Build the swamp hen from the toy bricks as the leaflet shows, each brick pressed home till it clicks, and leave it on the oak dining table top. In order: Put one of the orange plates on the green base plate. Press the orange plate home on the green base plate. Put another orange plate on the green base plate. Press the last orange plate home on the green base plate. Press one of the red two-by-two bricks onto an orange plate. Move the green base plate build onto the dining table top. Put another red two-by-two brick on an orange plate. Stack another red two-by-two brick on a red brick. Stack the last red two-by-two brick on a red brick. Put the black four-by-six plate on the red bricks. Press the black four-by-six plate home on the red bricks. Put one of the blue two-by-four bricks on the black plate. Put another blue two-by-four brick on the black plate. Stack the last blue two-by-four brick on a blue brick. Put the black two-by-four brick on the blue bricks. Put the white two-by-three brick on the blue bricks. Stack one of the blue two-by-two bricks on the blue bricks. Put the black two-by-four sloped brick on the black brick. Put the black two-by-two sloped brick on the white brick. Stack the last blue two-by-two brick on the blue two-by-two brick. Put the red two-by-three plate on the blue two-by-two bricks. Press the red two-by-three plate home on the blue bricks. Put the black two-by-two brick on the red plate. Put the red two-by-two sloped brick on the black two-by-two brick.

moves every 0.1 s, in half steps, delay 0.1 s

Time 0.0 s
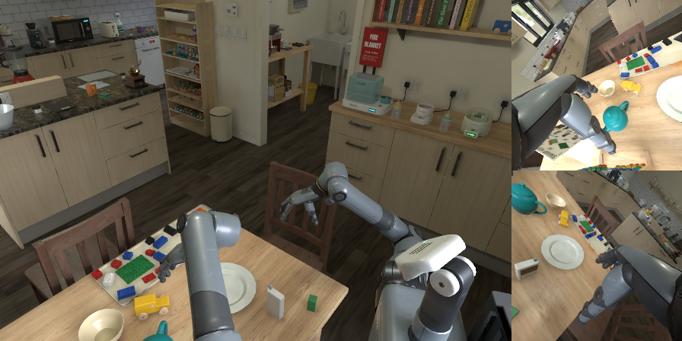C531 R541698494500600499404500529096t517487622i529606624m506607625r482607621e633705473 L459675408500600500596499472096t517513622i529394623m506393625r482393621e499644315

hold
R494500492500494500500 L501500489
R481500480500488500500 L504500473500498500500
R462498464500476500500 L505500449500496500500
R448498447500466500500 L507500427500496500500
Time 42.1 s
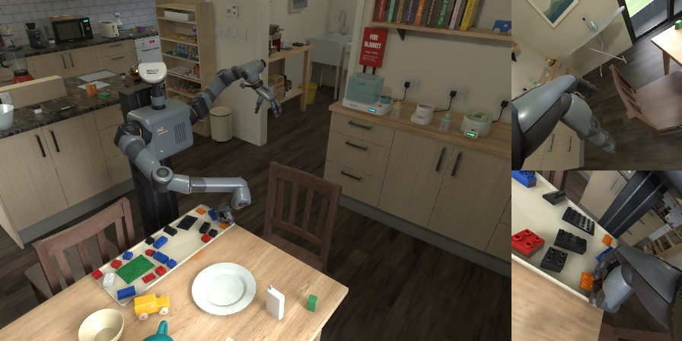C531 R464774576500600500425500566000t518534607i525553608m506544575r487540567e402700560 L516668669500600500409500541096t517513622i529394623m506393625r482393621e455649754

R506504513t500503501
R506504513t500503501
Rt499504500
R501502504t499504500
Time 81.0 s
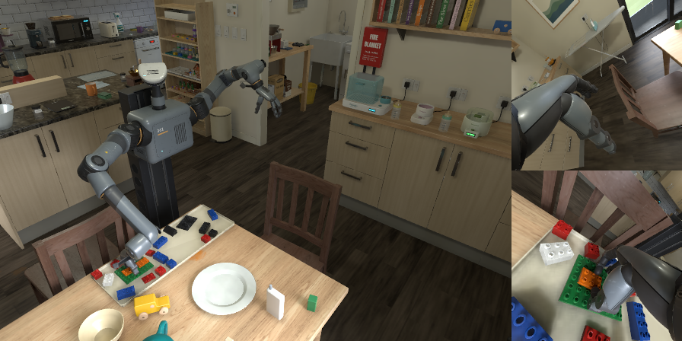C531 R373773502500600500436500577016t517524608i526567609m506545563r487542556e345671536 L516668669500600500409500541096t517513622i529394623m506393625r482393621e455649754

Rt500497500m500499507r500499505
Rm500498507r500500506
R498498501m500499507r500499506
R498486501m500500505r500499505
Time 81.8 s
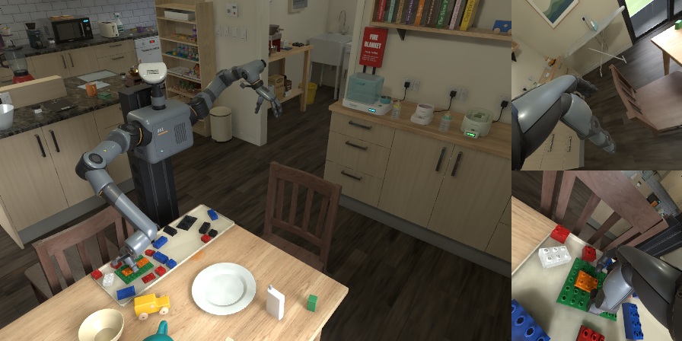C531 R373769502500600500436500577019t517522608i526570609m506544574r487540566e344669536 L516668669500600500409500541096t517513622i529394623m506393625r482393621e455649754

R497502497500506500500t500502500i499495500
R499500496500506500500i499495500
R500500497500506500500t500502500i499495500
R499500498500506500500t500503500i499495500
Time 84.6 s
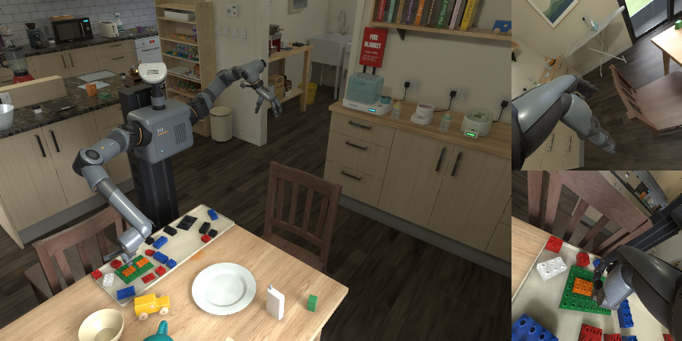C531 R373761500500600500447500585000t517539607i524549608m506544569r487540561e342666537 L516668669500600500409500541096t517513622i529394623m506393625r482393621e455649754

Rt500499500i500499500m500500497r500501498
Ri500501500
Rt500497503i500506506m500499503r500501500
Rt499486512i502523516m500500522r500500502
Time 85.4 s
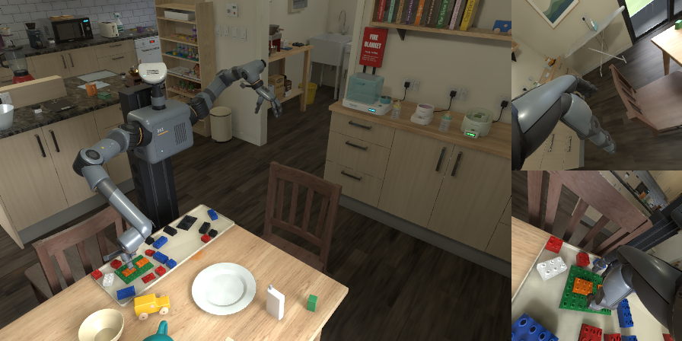C531 R373761500500600500447500585049t515509624i527589628m506560613r487540562e342666537 L516668669500600500409500541096t517513622i529394623m506393625r482393621e455649754

Rt501492499i501507498
Rt500496499m500507499
hold
R497500503500504500500t500509501i500495500m500494500
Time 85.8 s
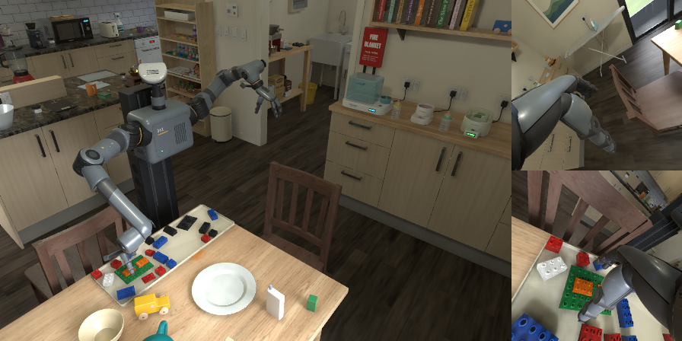C531 R373761500500600500447500585096t517488622i529604624m506606624r487540567e342666537 L516668669500600500409500541096t517513622i529394623m506393625r482393621e455649754

R493498504500512500500t500511502i499489501m500488500
R488498507500524500500t500510501i499488500m500488500
R481498511500538500500t500510500i499488500m500488500
R474498516500550500500t500510500i499489500m500488500
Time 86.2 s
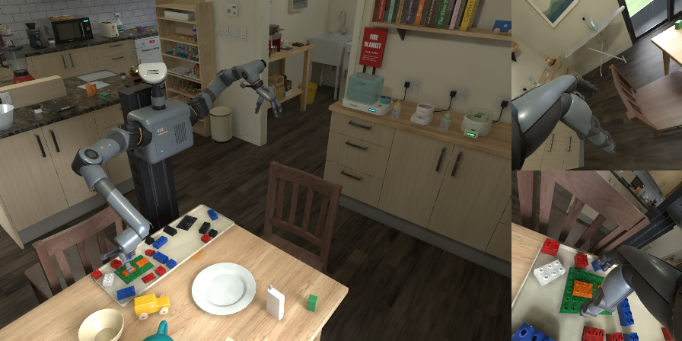C531 R371761501500600500455500589081t517498624i528594625m506596624r487540567e340665537 L516668669500600500409500541096t517513622i529394623m506393625r482393621e455649754

R470498520500558500500t500511500i499487500m500488500
R467498520500562500500t500512500i499488500m500488500
R468498518502564499500t500511500i500495500m500490500e457480517
R471498519503560500500t500508500i500495500m500495500
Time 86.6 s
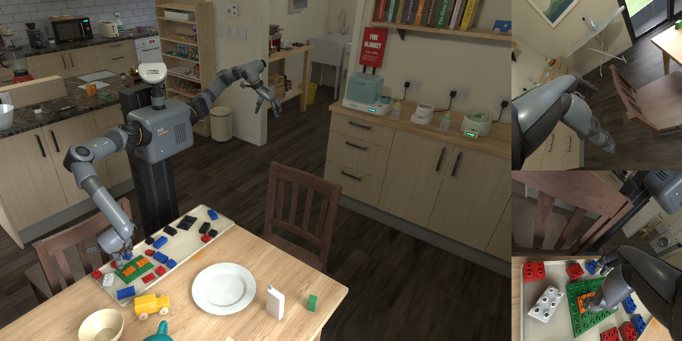C531 R365761504500600499496501600055t517510624i527580625m506582625r487540567e331663540 L516668669500600500409500541096t517513622i529394623m506393625r482393621e455649754

R474498516501552502500t500502500m500496500
R479500512500540500500t500502500
R486498509502526499500t500504499i500497499m500496499r500500499
R492498506502516499500t500501500i500499500m500499500r500499500
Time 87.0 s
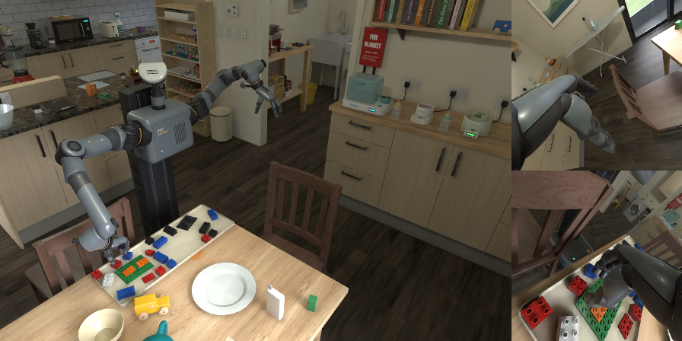C531 R359761508500600500534500594043t517517624i526575625m506576625r487540567e322659544 L516668669500600500409500541096t517513622i529394623m506393625r482393621e455649754

R497500503t500501500r500500501
Ri500501500r500500501
Ri500501500m500501500
hold
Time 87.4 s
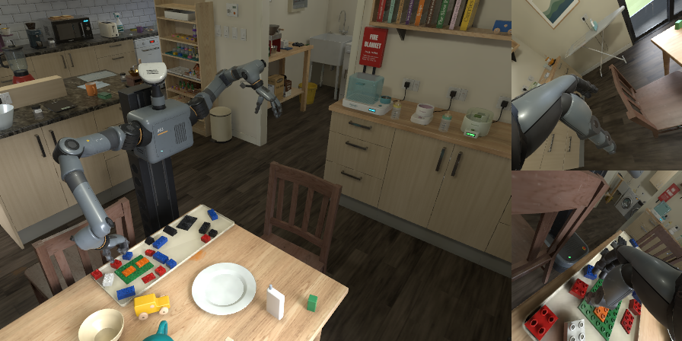C531 R358760508500600500541500591040t517519624i526574625m506574624r487540567e321659545 L516668669500600500409500541096t517513622i529394623m506393625r482393621e455649754

R493506498
R479520497498500501500
R473530496
R485532497
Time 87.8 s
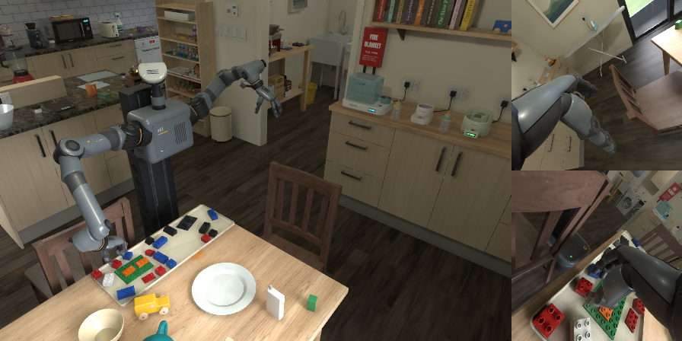C531 R356763508500600500541500591040t517519624i526575625m506575624r487540567e321659545 L516668669500600500409500541096t517513622i529394623m506393625r482393621e455649754

R496530501
R501526502
R500518500
R500512500
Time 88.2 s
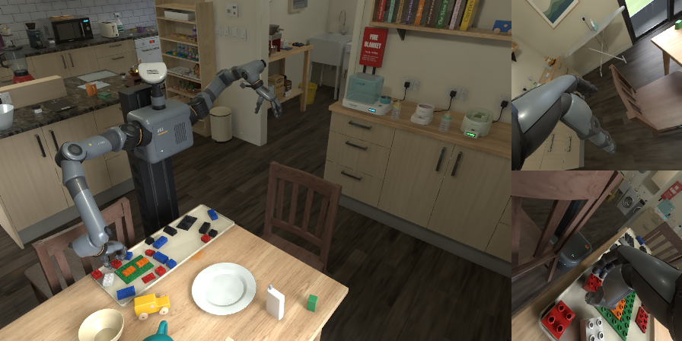C531 R354769508500600500541500591040t517519624i526575625m506575624r487540567e323662543 L516668669500600500409500541096t517513622i529394623m506393625r482393621e455649754

R501508502t500505500i500495500m500495500
hold
R500506503t500505500m500496501
Rt500505500i500495500m500495500
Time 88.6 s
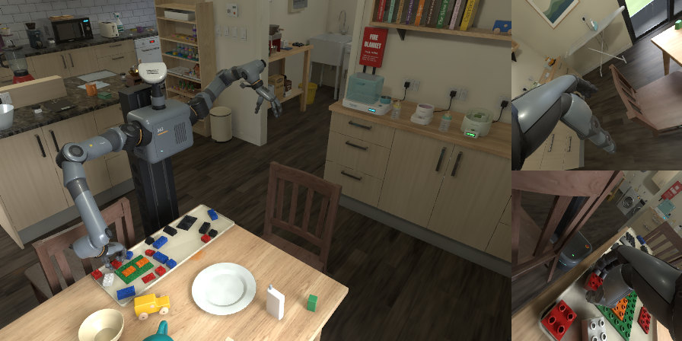C531 R355771508500600500541500591032t517522624i526571625m506571624r487540567e324663543 L516668669500600500409500541096t517513622i529394623m506393625r482393621e455649754

Rm500495500
R500498500t500499500i500498500m500499500
Rt501513497i500495499m500494498r500500498
Rt503529491i499488497m500488495r500500497
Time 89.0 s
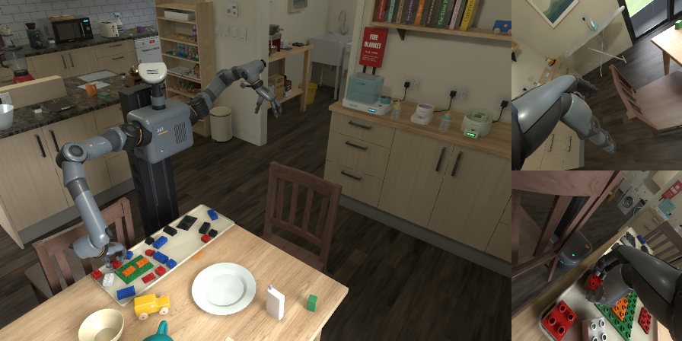C531 R354771508500600500541500591030t517523624i525569625m506569625r487540567e324663543 L516668669500600500409500541096t517513622i529394623m506393625r482393621e455649754

R500498500t505540483i499482494m500482492
R500494500r500500497
R500486500t505538483i498479493m500480491r500500497
R501478502t504537484r500500497
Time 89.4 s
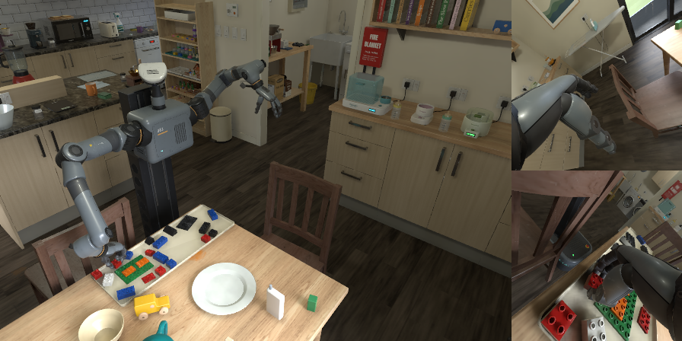C531 R354770508500600500541500591025t517527623i525569625m506568625r487540564e323663543 L516668669500600500409500541096t517513622i529394623m506393625r482393621e455649754

R501470502500498500500r500500497
R500462500
R498466501r500500497
R497482500
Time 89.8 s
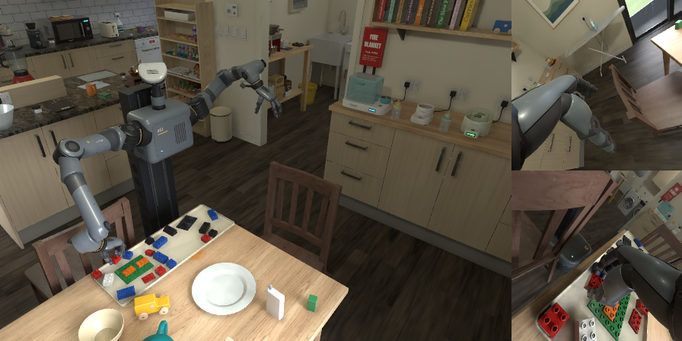C531 R355763508500600500540501592025t516527623i525568625m506568625r487540560e321660545 L516668669500600500409500541096t517513622i529394623m506393625r482393621e455649754

hold
Rr500501498
hold
R503500500500496500500
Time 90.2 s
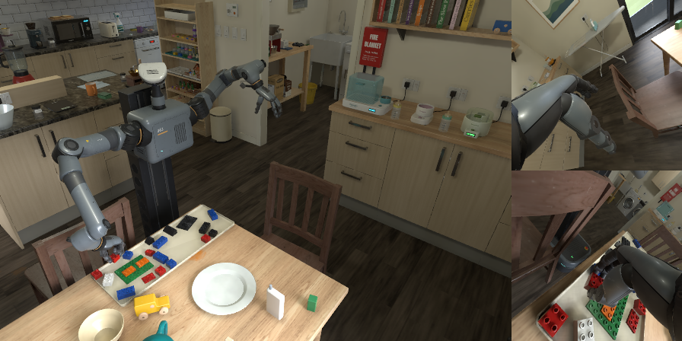C531 R354762508500600500540500592025t516527623i525568625m506568625r487541558e320659546 L516668669500600500409500541096t517513622i529394623m506393625r482393621e455649754

R510498500500486500500t506537483r500502499
R520498499500472500500
R531498500500456500500
R538498499500444500500e540508480
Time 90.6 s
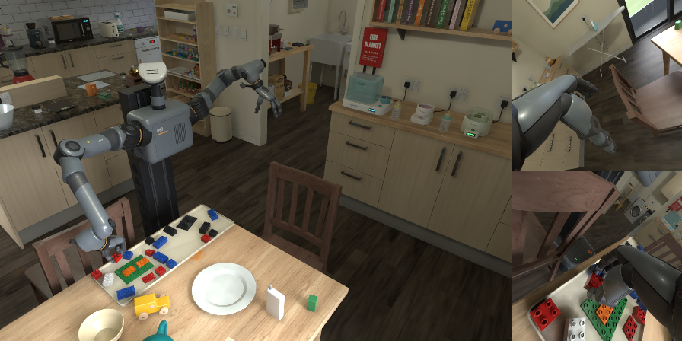C531 R357762508500600500526500597025t516527623i525568625m506568625r486543556e322660545 L516668669500600500409500541096t517513622i529394623m506393625r482393621e455649754

R543498501500436500500e546504480
R545498501498434501500
R545498501498434501500
R544498500499434498500
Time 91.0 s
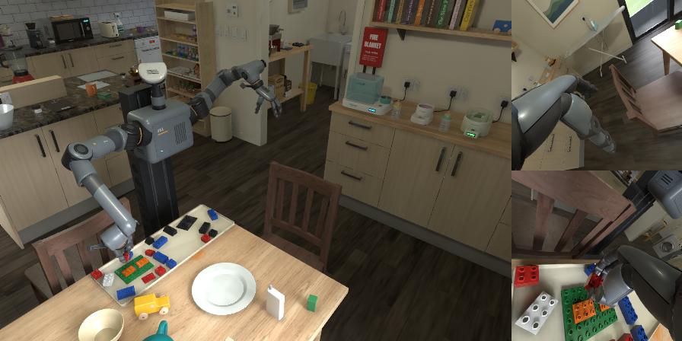C531 R367761508500600500478500598025t516527623i525568625m506568625r486543556e331662540 L516668669500600500409500541096t517513622i529394623m506393625r482393621e455649754

R544498500500432500500
R541498500500436500500
R534502500500442500500
R523510499498456501500e525502495
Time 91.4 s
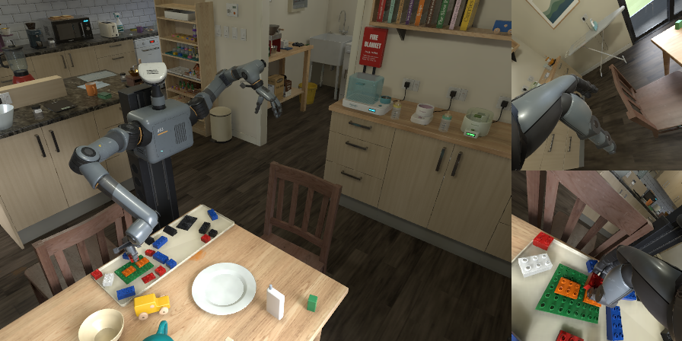C531 R376761508500600500435500576025t517527623i525568625m506568625r486543556e338664538 L516668669500600500409500541096t517513622i529394623m506393625r482393621e455649754

R516520500e520506496
R510522500499496498500e513508497
R503514500
hold
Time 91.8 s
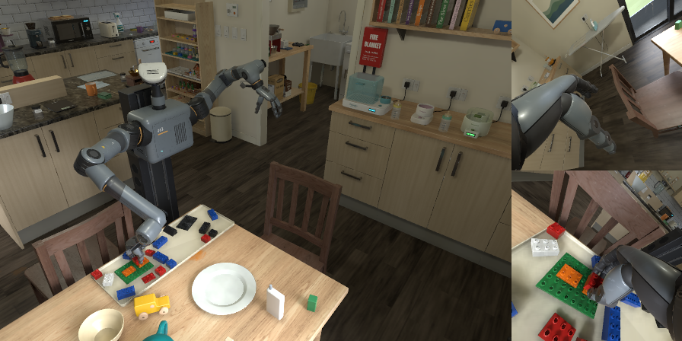C531 R379765508500600499424500565025t517527623i525568625m506568625r486543556e343665537 L516668669500600500409500541096t517513622i529394623m506393625r482393621e455649754

hold
hold
hold
R507502505503498503500
R512504508502498506500
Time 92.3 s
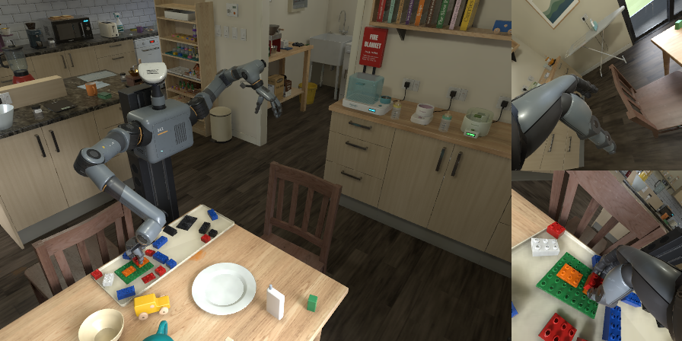C531 R379765508500600499424501566025t517527623i525568625m506568625r486543556e343665537 L516668669500600500409500541096t517513622i529394623m506393625r482393621e455649754

R508506506501498504500
R503506503
R500508500
R500508500
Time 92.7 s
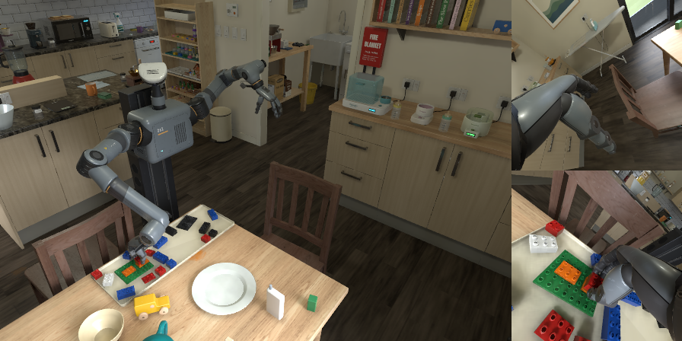C531 R381766509498600500424498564025t517527623i525568625m506568625r486543556e345667536 L516668669500600500409500541096t517513622i529394623m506393625r482393621e455649754

R500506500
hold
hold
hold
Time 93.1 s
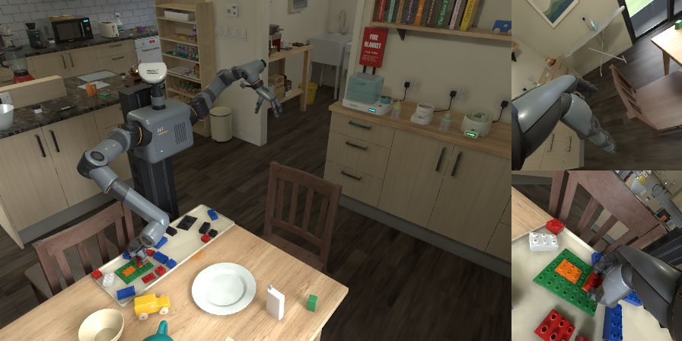C531 R381767509498600500424498564025t517527623i525568625m506568625r486543556e346667536 L516668669500600500409500541096t517513622i529394623m506393625r482393621e455649754

R499502498
R499504498
hold
R500504500
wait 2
R498504501t506537485
R498502501
R497502503
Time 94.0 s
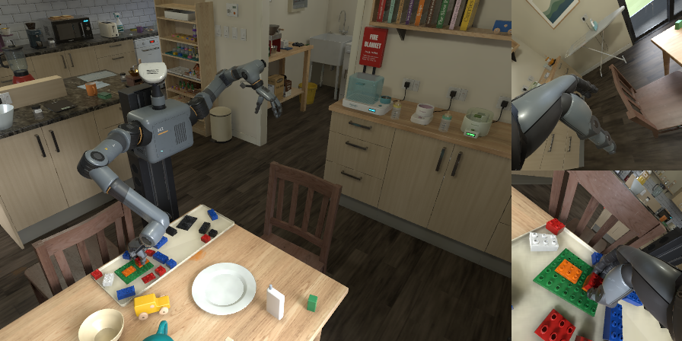C531 R381767509498600500424498564025t517527623i525568625m506568624r486543556e346667536 L516668669500600500409500541096t517513622i529394623m506393625r482393621e455649754

hold
R497502503
hold
R498504501
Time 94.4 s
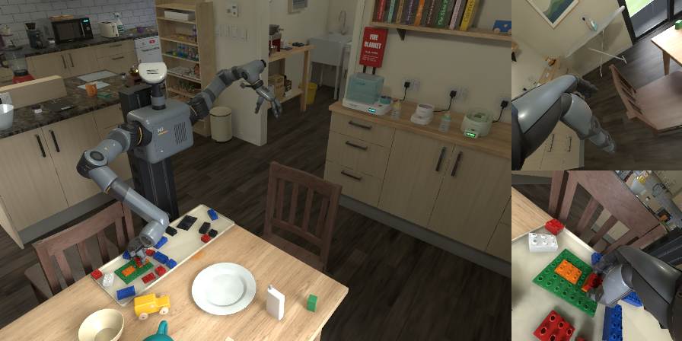C531 R380767510498600500424498564025t517526623i525568625m506568624r486543556e346667536 L516668669500600500409500541096t517513622i529394623m506393625r482393621e455649754

R500504500
R500510500
R498516501
R498522501m500481492
R500526500
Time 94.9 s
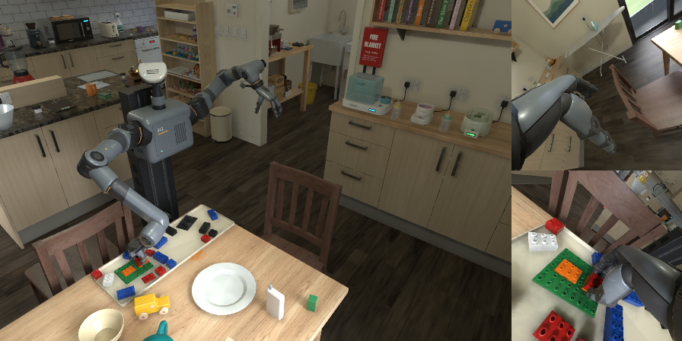C531 R380768510498600500423498564025t517526623i525568625m506567624r486543556e346668536 L516668669500600500409500541096t517513622i529394623m506393625r482393621e455649754

R500526500t504537484i498481494
R500528500
R500530500
hold
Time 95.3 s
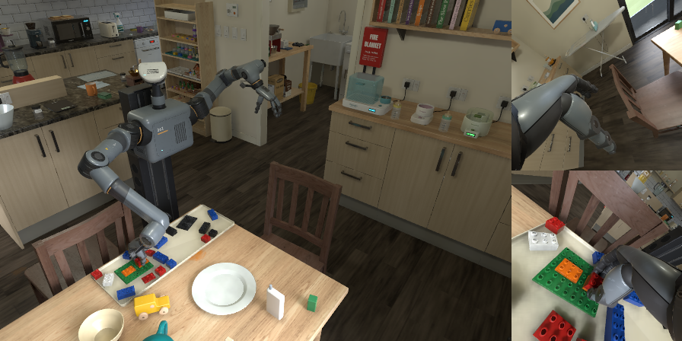C531 R380768510498600499424498564025t517526623i525568624m506568624r486543556e346668536 L516668670500600499409500541096t517513622i529394623m506393625r482393621e455649754

hold
R498514501
R498500501
R500494500
R500490500
R500478503
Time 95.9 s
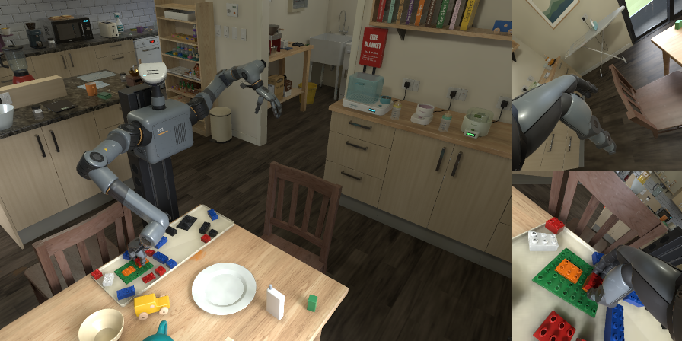C531 R380768510497600500424498564025t517526623i525568625m506568624r486543556e345668536 L516668669500600500409500541096t517513622i529394623m506393625r482393621e455649754

R500468503
R500462500e493476504
R500462497
R500468500
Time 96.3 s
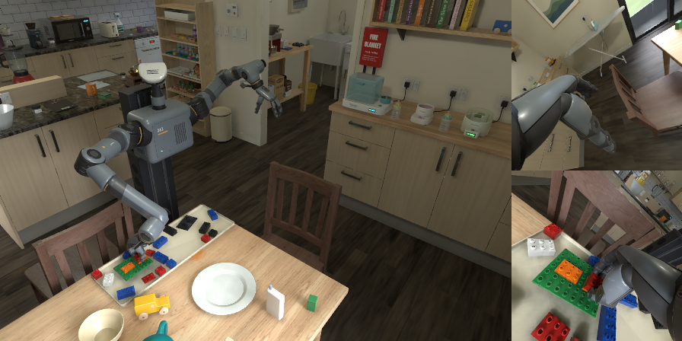C531 R380762510498600500424498564025t516526623i525568625m506568624r486543556e343664537 L516668669500600500409500541096t517513622i529394623m506393625r482393621e455649754

R498476501
R500488500
hold
hold
